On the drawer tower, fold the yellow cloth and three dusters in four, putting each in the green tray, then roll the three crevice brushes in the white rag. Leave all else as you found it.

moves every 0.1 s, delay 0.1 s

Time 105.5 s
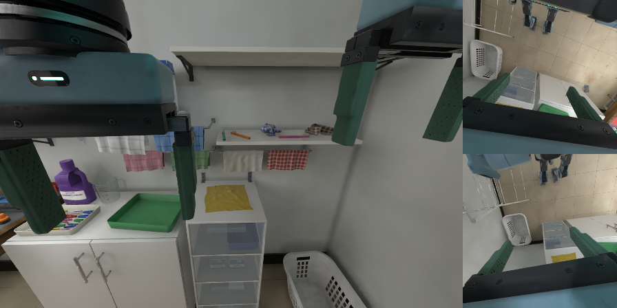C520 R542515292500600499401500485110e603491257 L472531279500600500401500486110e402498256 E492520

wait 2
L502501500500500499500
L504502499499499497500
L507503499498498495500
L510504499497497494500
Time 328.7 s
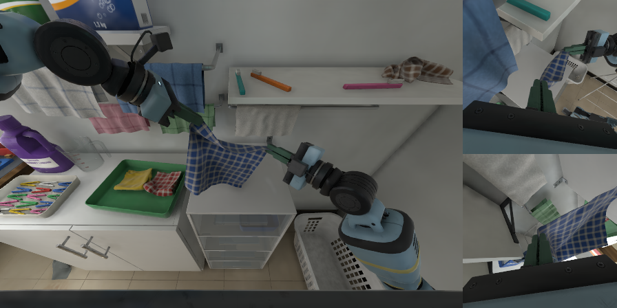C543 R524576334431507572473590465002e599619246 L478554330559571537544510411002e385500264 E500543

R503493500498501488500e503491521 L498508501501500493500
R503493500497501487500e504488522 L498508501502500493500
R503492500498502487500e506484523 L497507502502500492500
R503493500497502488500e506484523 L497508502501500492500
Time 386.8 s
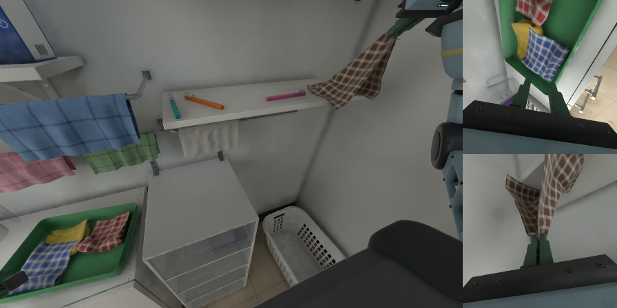C538 R603501379514553584401499516003e610543309 L357625275454576546519559421034e361558179 E480537

R501488480504499499500e511498490
R501489480504499499500e515496486
R501490482504498500500e516495485
R500493484503498500500e514498487
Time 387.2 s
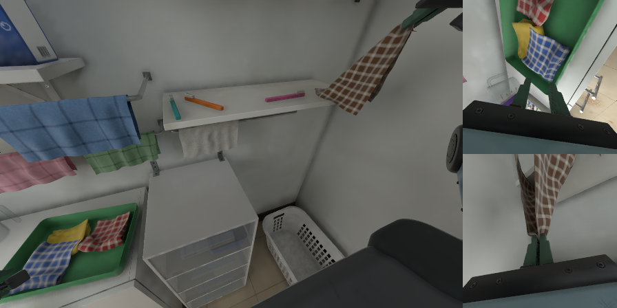C538 R603497372513548587401500515003e614543306 L357625275454576546519559422034e361559180 E480537

R499493486502499500500e509498491
R499494489502499499500
R500497495
hold
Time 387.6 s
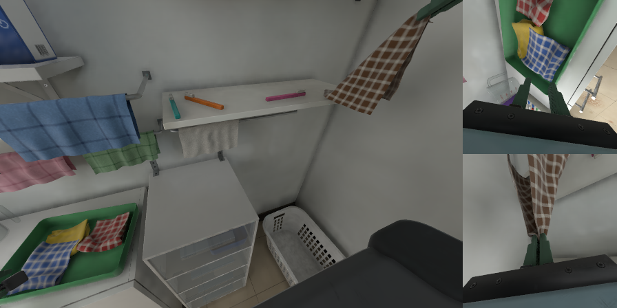C538 R603494366512545589401500513003e619541301 L357625275454576546519559422034e361558180 E480537

hold
hold
hold
hold
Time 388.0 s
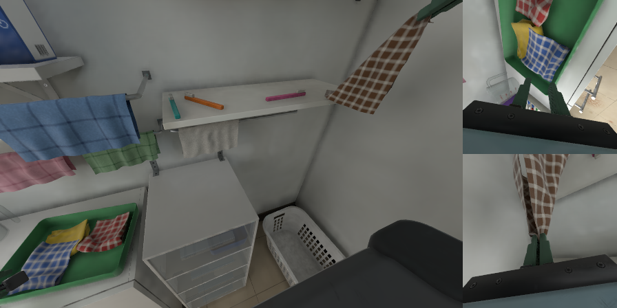C538 R603494366512545589401500513003e619541301 L357625275454576546519559421034e361558180 E480537

hold
hold
hold
hold
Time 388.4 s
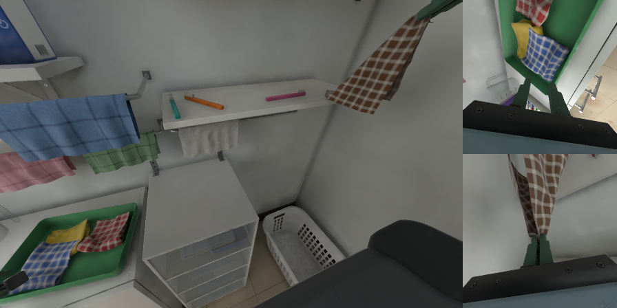C538 R603494366512545589401500513003e619541301 L357625275454576546519559421034e361558180 E480537

hold
hold
hold
hold
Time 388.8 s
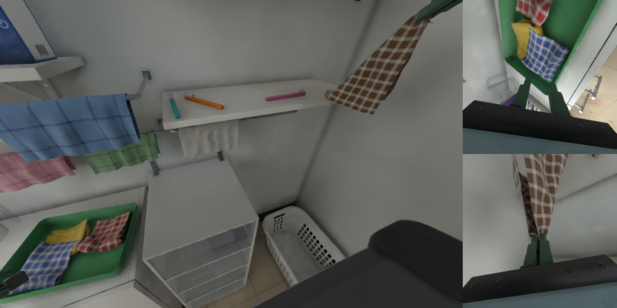C538 R603494366512545589401500513003e619541301 L357625275454576546519559421034e361558180 E480537

hold
hold
hold
hold
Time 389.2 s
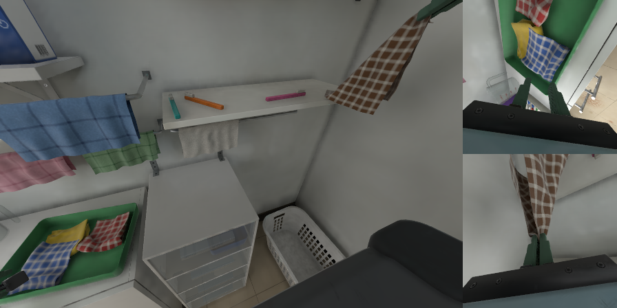C538 R603494366512545589401500513003e619541301 L357625275454576546519559421034e361558180 E480537

hold
hold
hold
hold
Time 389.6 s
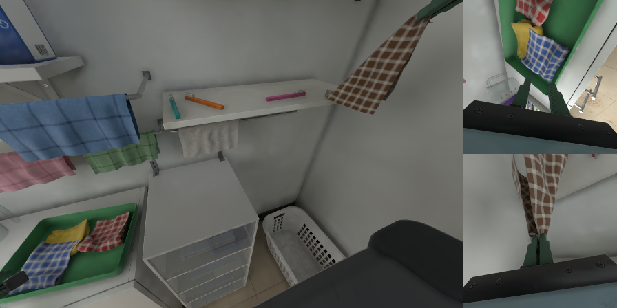C538 R603494366512545589401500513003e619541301 L357625275454576546519559421034e361558180 E480537

hold
R497500496501499500500 L502497501500502502503
R494501491501498500500e506502494 L505494503500504503504
R491502486501497500500e509500490 L508491504500506504500
